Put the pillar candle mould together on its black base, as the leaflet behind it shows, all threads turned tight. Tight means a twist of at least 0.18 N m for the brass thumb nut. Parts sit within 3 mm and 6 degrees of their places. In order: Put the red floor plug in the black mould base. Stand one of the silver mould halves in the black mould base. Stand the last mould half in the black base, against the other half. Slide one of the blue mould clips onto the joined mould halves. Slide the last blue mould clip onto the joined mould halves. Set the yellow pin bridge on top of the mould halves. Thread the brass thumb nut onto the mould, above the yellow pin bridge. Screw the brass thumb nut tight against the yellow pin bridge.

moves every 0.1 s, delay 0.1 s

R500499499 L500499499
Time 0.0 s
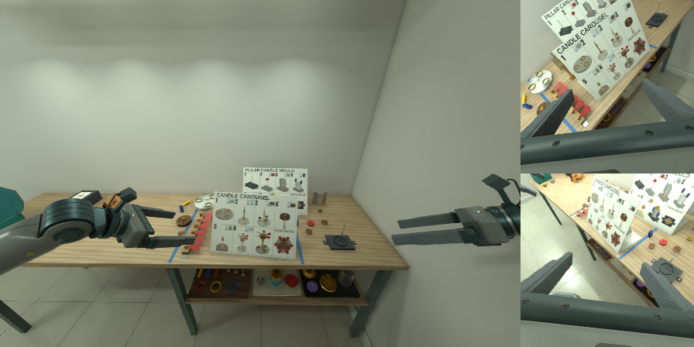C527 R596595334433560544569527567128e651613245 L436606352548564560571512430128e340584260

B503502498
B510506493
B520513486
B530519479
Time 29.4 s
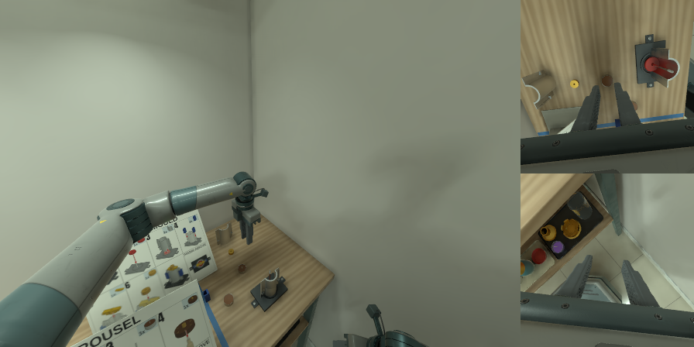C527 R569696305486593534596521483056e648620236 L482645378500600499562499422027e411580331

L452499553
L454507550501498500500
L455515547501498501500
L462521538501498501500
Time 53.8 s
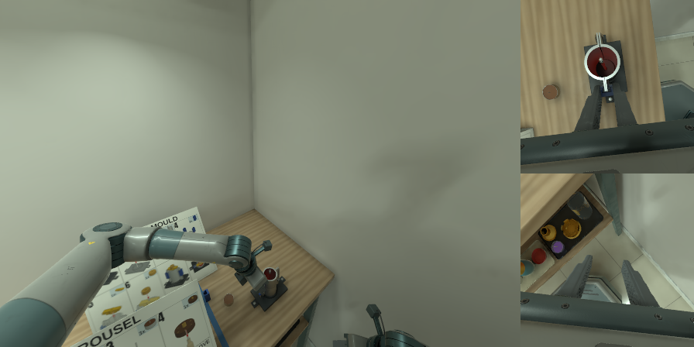C527 R569696306486593534596521483056e648620236 L500670340523596518561500421032e400595323

hold
L500497499
L499493499
L499487498
L497479498
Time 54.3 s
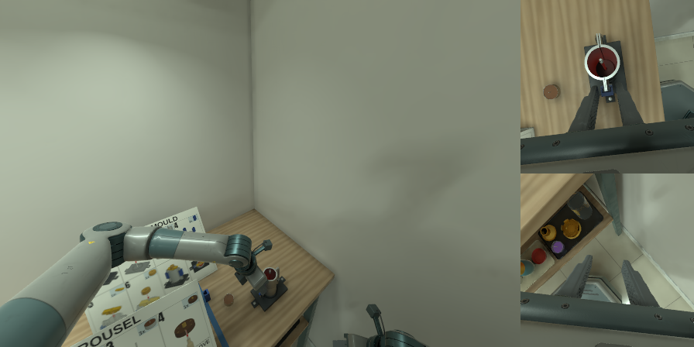C527 R569696306486593534596521483056e648620236 L500668340523596518561500421032e400594323

L491472501
L480467506
L465467514500501500503
L452469520e457470485
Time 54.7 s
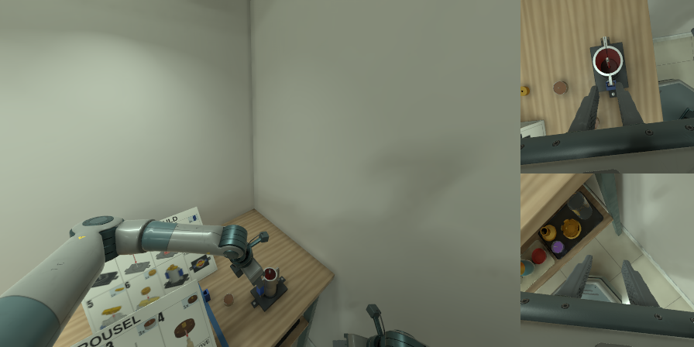C527 R569696306486593534596521483056e648620236 L494658342523596518561500421033e394587323

L440477523499502500505
L433487521
L431500514500502500500
L432511503500502500500
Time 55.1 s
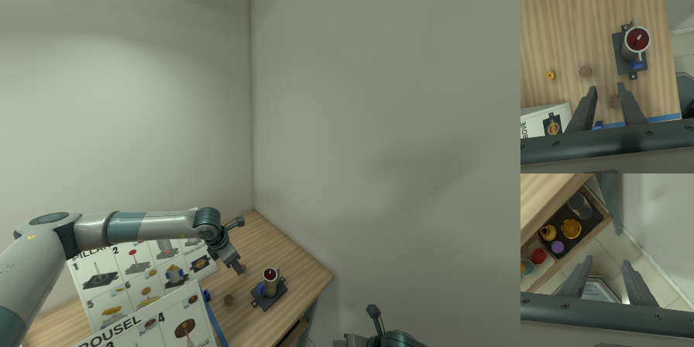C527 R569697306486593534596521483056e649620236 L473653349524596517560500420038e376580313

L436522491500502500500
L442530480500502500500e458506457
L453534473e466506462
L466530473
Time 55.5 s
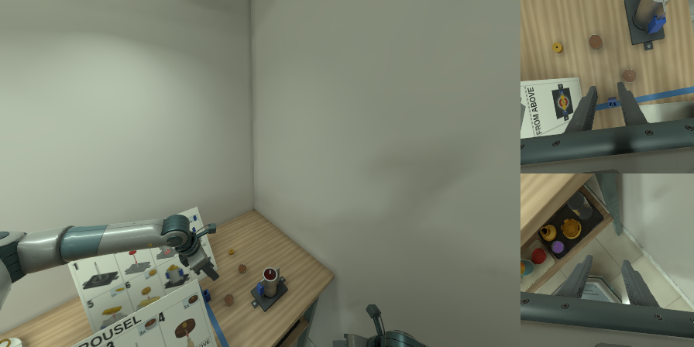C527 R569696306486593534596521483056e649620236 L452662345524596517557500418038e360581298

L479523477
L489514486
L496507492
hold
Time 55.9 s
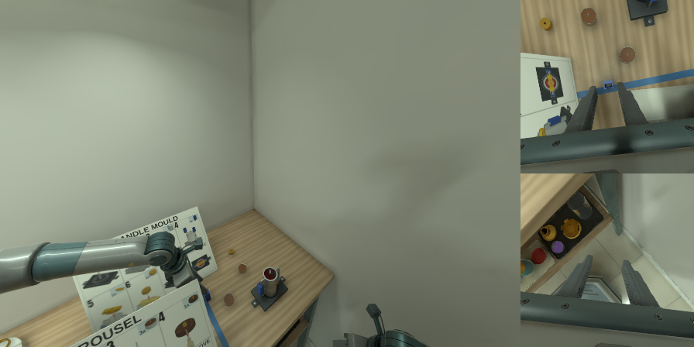C527 R569696306486593534596521483056e649620237 L447668339524596517557500418038e356583293

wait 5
L501499499
hold
hold
L502504500
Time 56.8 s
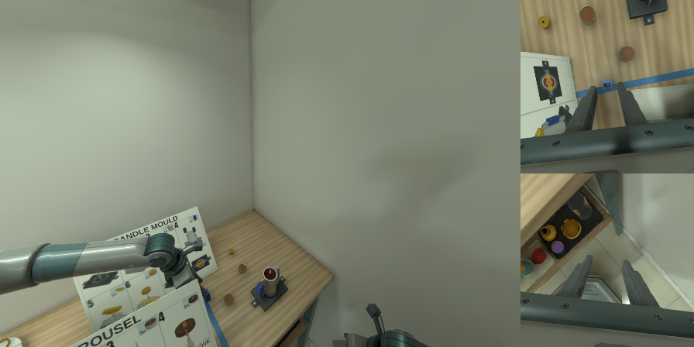C527 R569696306486593534596521483056e649620236 L447668339524596517557500418038e356583292

L503509501
L505517503
L506523504
L506526504
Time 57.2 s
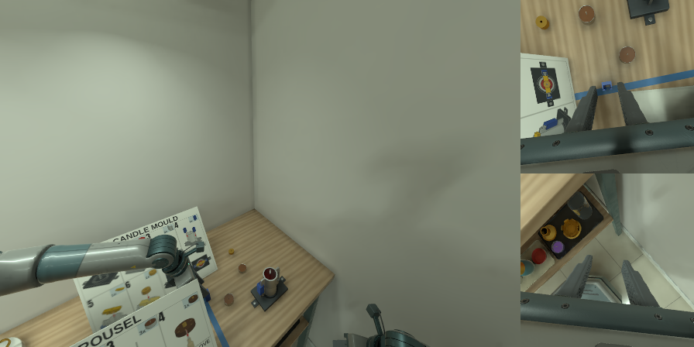C527 R569696306486593534596521483056e649620236 L448671339524596517557500418038e357585293

L506525503
L505518502
L503512501
L502506501
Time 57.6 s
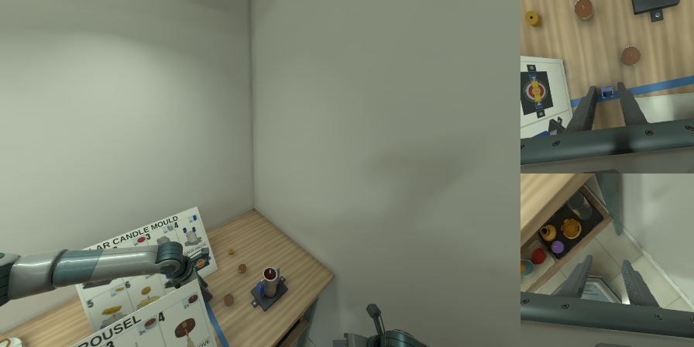C527 R569696306486593534596521483056e649620236 L450681341524596516557499418038e361591295

hold
hold
hold
L499499498
L499499498501500501500
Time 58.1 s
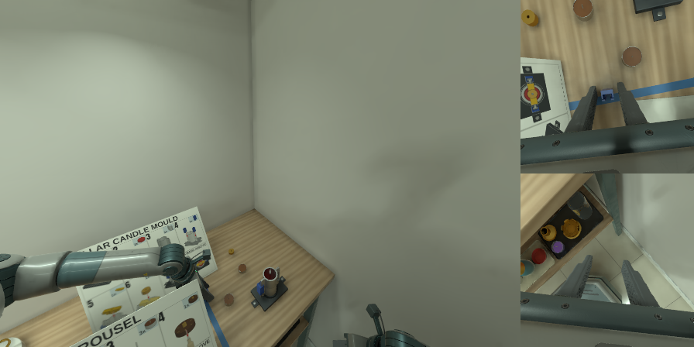C527 R569696306486593534596521483056e649620236 L450682341524596517557500418038e361591296

hold
hold
L500499499500500500500
hold
L499499500500500500462
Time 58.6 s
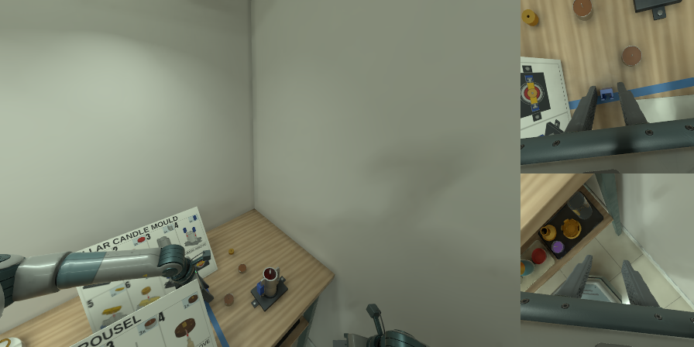C527 R569696306486593534596521483056e649620236 L450682341523596517557501418038e361591296

L499499500
hold
L500499499
L500497499
L500495499
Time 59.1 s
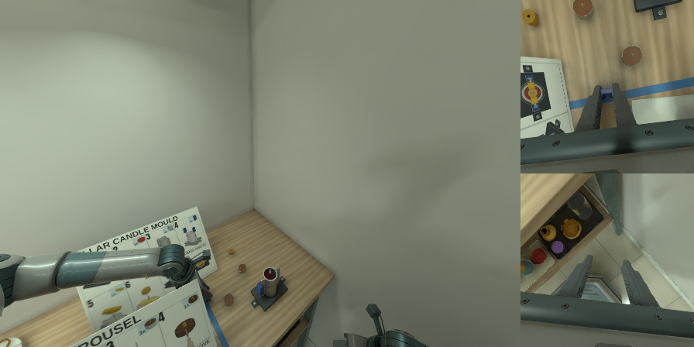C527 R569696306486593534596521483056e649620236 L450682341523596517557501418020e361591295

L502490501
L506485503e504491508
L517478509
L530471516500499500500
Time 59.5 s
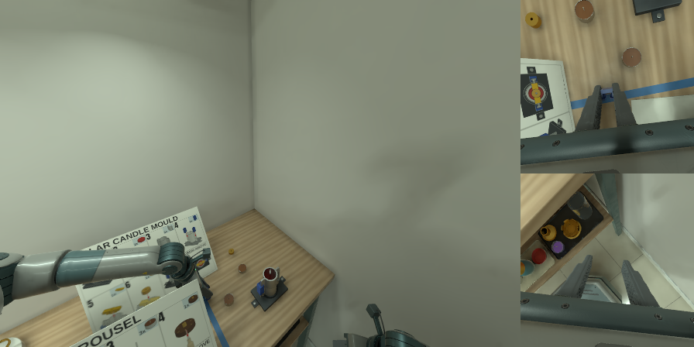C527 R569696306486593534596521483056e649620236 L451678342523596517558501418020e362589298

L542465522
L548461524
L552459523500499500500
L554458520500498500500e544486539
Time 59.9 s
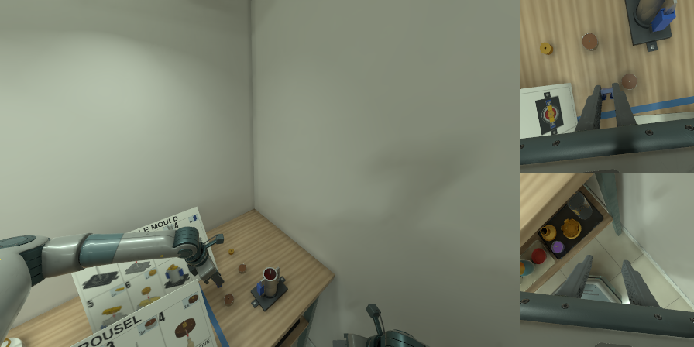C527 R569696306486593534596521483056e649620236 L465667349523596517558501419020e373586310

L556459516e547484538
L557460512500498500500
L559463508
L561466504501498499500
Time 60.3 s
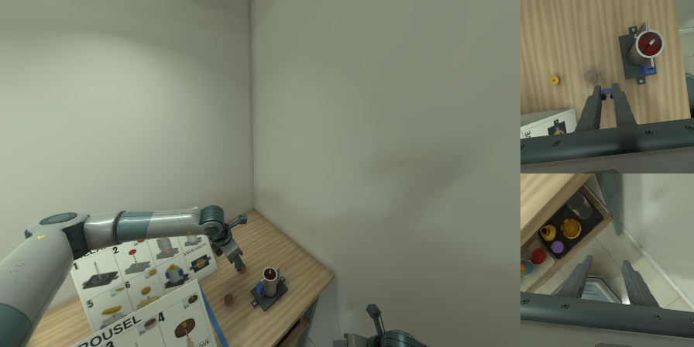C527 R569696306486593534596521483056e649620236 L485653355523596517560500420020e390580322

L563474500
L564483496e561492524
L559494495e557498519
L550505496
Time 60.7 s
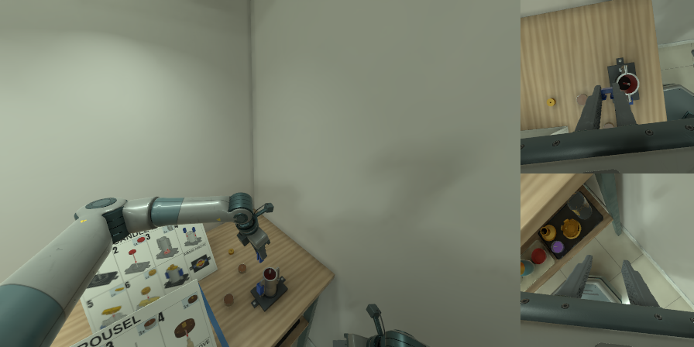C527 R569696306486593534596521483056e648620236 L507645355523596518561500421020e410577331

L535514497
L520518498
L508516499
L501512499500499500500
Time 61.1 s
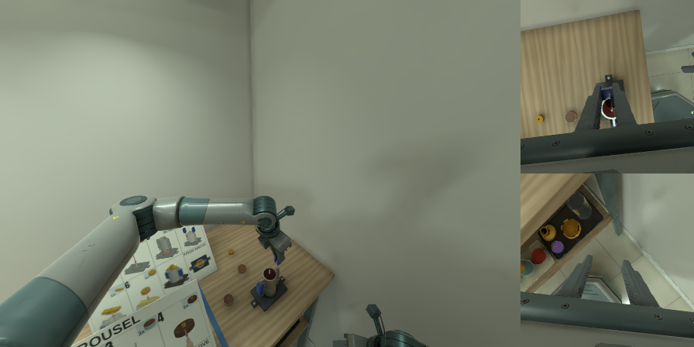C527 R569696305486593534596521483056e648620236 L519649354523596518561500421020e419582332

L499507499
L499502499
hold
hold
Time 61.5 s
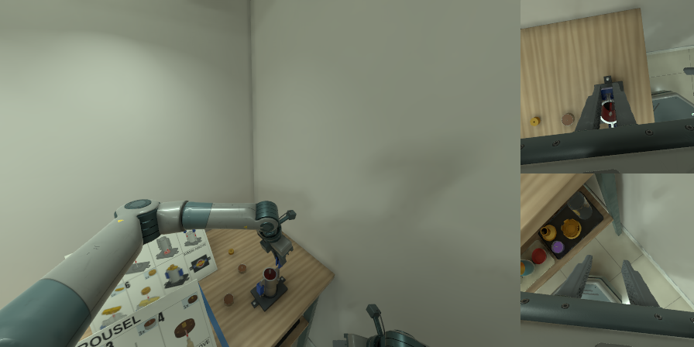C527 R569696306486593534596521483056e648620236 L520652354522596518562500422020e420583332

hold
hold
L498499499
L497499499
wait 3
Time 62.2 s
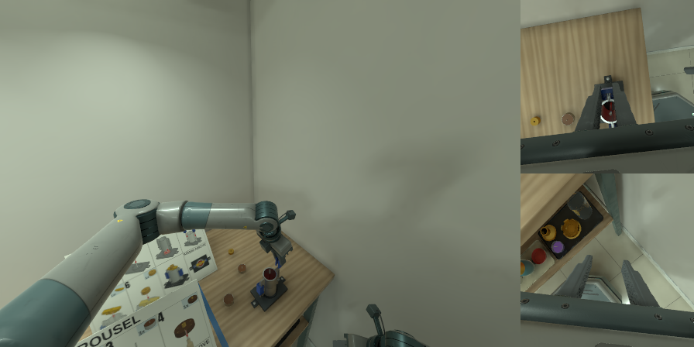C527 R569696306486593534596521483056e648620236 L519652354522596518562500422020e420583332

L499500499
L499502500
L499506500500501500500
L499510500
L499515499
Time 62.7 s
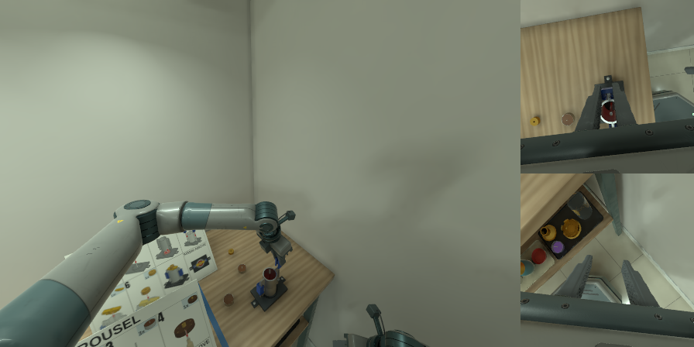C527 R569696306486593534596521483056e648620236 L519653355522596518562500421020e420584332

L500519499
L500525499
L499530499
L499530499
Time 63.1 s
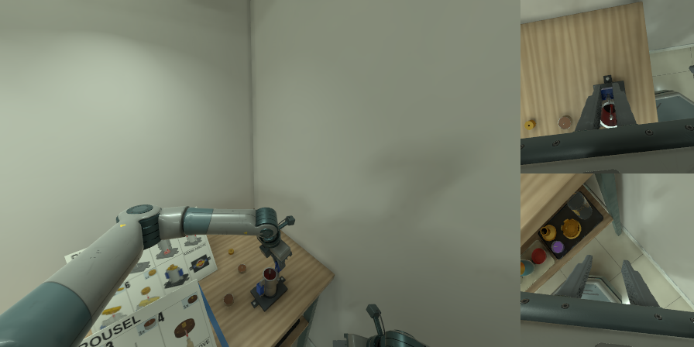C527 R569696306486593534596521483056e648620236 L519659355523596518561500421020e420587331

L499526498
L499517499
L499510499
L499504500
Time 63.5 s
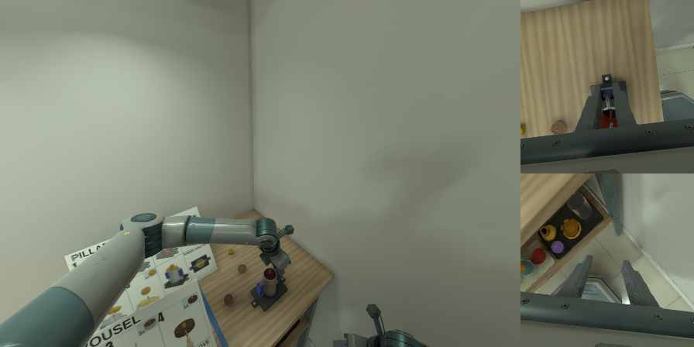C527 R569696306486593534596521483056e648620236 L519669355522596518561500421020e421594330

L499501499
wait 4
L499500498
hold
hold
L499500499500500500512
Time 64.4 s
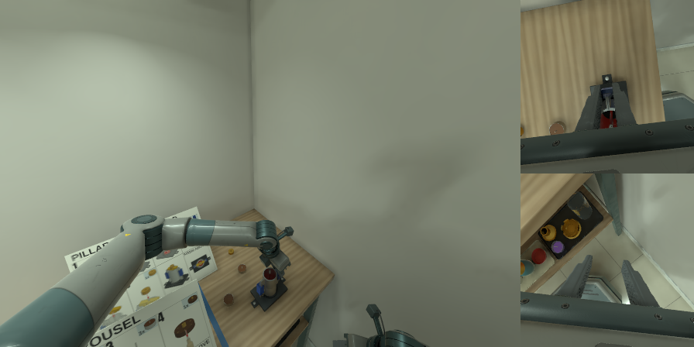C527 R569696306486593534596521483056e648620236 L519670355523596518561500421020e421594329

L499499499
L499495499
L498489498
L497480497
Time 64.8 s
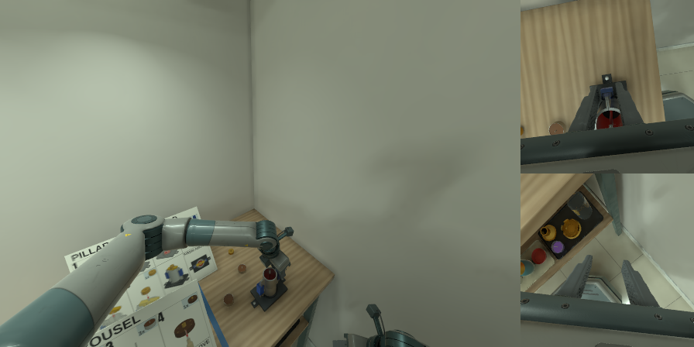C527 R569696305486593534596521483056e648620236 L519670354522596518561500421032e420593330

L494470496e494481504
L489458494e487474504
L480452492e478471502
L461459489e460476495
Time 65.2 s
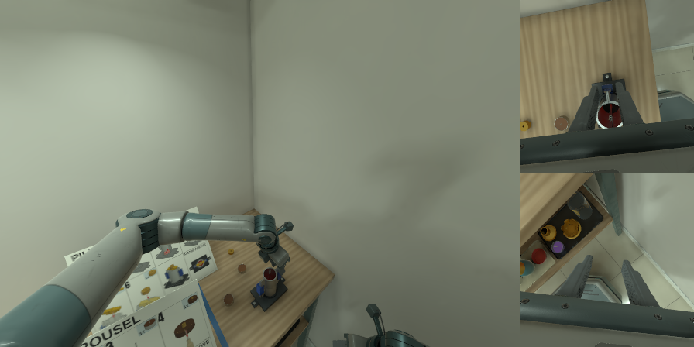C527 R569696306486593534596521483056e648620236 L518661353523596518561501421032e418588330

L442473487e445482487
L429485486e432488478
L425489485e430490472
L424490484e429490466
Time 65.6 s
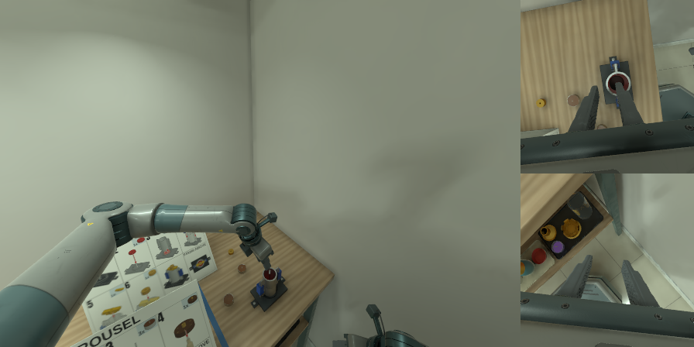C527 R569696305486593534596521483056e648620236 L501650350523596519561501421032e401581327

L425491483e433489462
L426492482e433490456
L426494482e435488451
L425495481499498500500
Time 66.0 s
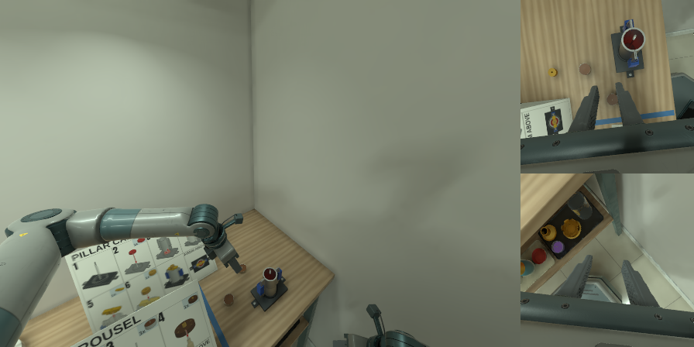C527 R569696306486593534596521483056e649620236 L472647344523596519561501421032e371577310

L425496480499496500500
L426496479498493499500
L427497478497491499500
L427497478497488498500
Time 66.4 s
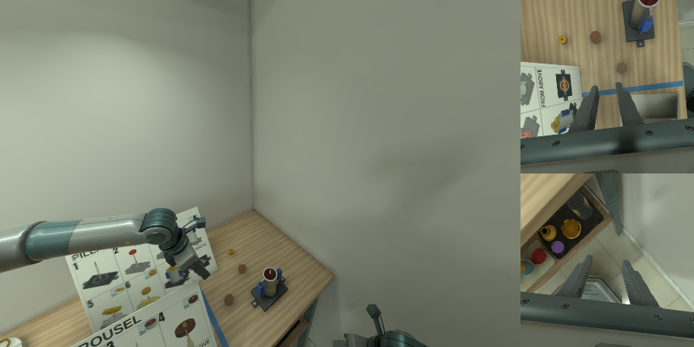C527 R569696306486593534596521483056e649620236 L446645337523596519566499424032e351573287

L427498477497487498500
L428499476496485497500
L428500474496485497503
L429501474496484497500
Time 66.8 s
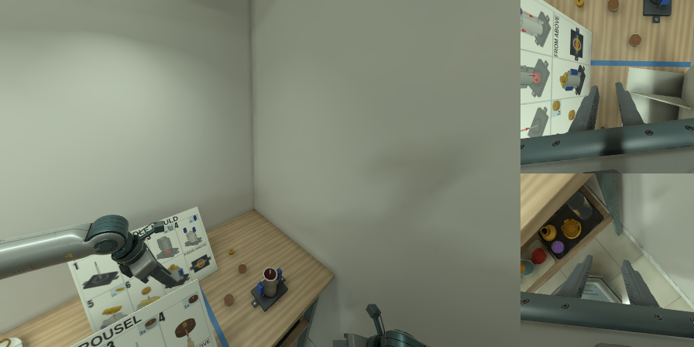C527 R569696306486593534596521483056e649620236 L423645331523596519575495434032e340570268

L429503473496483498500
L429504472496482498500
L429504471496482497500e492484437
L430505470496482498500e496488440
